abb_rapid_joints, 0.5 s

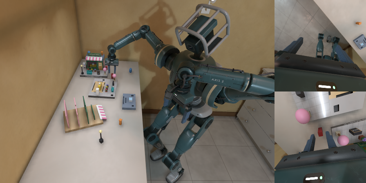R joints 25 108 -55 92 107 -62 -72, 281 -612 849, 0 0 -100, 85 -53 -1, 36. L joints -26 135 51 113 132 -87 52, 359 211 1110, 0 0 -100, 0 -100 0, 110. Torso joints 344. Base. Camera 822 569 1624, -46 -65 -60, -85 53 7
T_ROB_R: MoveAbsJ [24.5,107.6,-54.8,91.9,107.3,-61.8,-72.2], vmax, fine, tool0;
T_ROB_R: g_MoveTo 36.2;
T_ROB_L: MoveAbsJ [-26.1,134.7,51.2,113.4,131.9,-87.2,51.9], vmax, fine, tool0;
T_ROB_L: g_MoveTo 110.0;
Set_torso [343.9];
Set_base [0.0,0.0,0.0];

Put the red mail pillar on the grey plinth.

T_ROB_R: MoveAbsJ [23.2,105.0,-56.0,90.8,105.5,-59.1,-68.8], vmax, fine, tool0;
T_ROB_L: MoveAbsJ [-26.1,134.7,51.2,113.5,131.9,-87.2,51.9], vmax, fine, tool0;
Set_base [0.0,0.1,0.0];
